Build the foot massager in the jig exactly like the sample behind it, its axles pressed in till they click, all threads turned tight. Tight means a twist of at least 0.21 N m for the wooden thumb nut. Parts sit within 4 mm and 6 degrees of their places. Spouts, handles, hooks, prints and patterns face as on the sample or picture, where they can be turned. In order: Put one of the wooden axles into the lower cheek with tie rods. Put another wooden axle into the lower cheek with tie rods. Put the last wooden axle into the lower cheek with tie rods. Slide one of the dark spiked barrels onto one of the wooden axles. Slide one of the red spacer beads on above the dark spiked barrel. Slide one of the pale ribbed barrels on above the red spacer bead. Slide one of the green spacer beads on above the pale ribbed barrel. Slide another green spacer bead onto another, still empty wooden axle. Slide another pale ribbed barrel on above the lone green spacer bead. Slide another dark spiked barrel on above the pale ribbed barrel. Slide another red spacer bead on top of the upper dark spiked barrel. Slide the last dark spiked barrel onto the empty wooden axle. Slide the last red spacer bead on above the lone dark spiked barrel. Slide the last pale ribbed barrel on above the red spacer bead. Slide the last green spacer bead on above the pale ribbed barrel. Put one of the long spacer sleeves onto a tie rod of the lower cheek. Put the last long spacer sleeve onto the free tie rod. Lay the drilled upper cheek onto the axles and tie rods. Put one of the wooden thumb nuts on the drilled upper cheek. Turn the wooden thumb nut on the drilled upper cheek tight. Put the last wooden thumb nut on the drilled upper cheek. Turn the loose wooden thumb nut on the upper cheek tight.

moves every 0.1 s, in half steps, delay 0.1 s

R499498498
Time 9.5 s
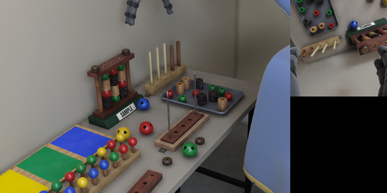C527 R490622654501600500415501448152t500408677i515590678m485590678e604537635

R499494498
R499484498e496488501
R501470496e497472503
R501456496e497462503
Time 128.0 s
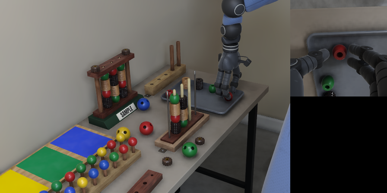C527 R565703638500600500435500424037t500469677i515529678m485529678e666581652

hold
hold
hold
Rt500505500i500495500m500494500
hold
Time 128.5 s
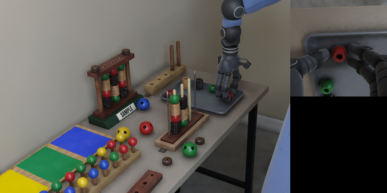C527 R565705637500600500435500424037t500469677i515529678m485529678e666582652

Rt500505500i500495500m500494500
Rt500505500i500495500m500494500
Rt500502500i500495500m500494500
Rt500502499i500499499m500498499
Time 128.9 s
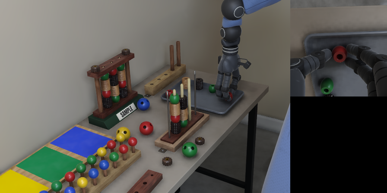C527 R565705637500600500435500424027t500475677i515524678m485523679e666582652

Rt500506498i500497499m500496498
Rt500510496i500495498m500494497
R499490498t500511496i500493498m500493497
R501476498m500492498
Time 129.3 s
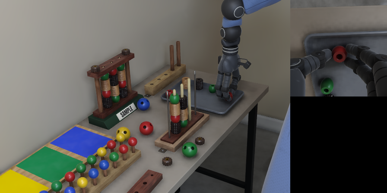C527 R565705637500600500435500424025t500475676i515523678m485522678e666582652

R499456496e513482493
R497438495i500493498m500492498e510472489
R491428488500494500500e505468488
R484430479500484500500e495468489
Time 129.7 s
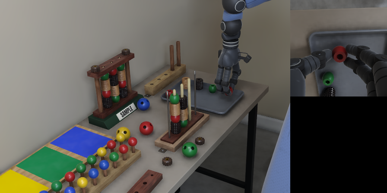C527 R565696637500600500435500424024t500476676i515523678m485522678e667578651

R476436473499474498500
R473444468499466498500
R470452466500464500500
R470454464500464500500
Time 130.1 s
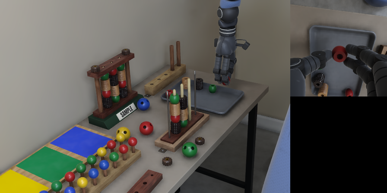C527 R560683632500600500449500414023t500476676i515523678m485521678e664570648

R470454464500464500500e470464489
R468452465500464500500
R468452465500464500500
R468454465500466500500
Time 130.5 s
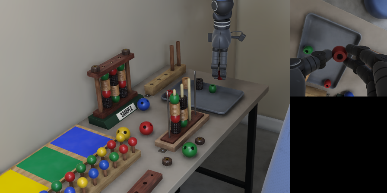C527 R553673625500600500474500403023t500476676i515523678m485521678e657561646

R470454466500466500500
R470454464500464500500
R468452465500464500500e471466485
R468454465500464500500e471464483
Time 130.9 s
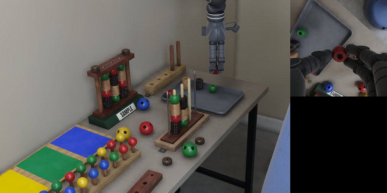C527 R547664618500600500501500400023t500476676i515523678m485521678e650554643

R467450461500464500500e471452475
R464448458500468500500e469436461
R458450451500468500500e461440461
R452464444500468500500e452462473
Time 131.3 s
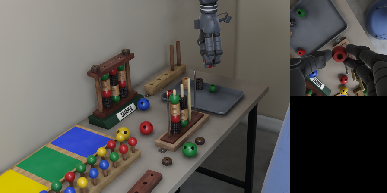C527 R539653611500600500527500404023t500476676i515523678m485521678e643542637

R450478445500468500500e446478483
R454492452500466500500e449486488
R457498453498464501500e452490490
R459500453498464501500e452492490
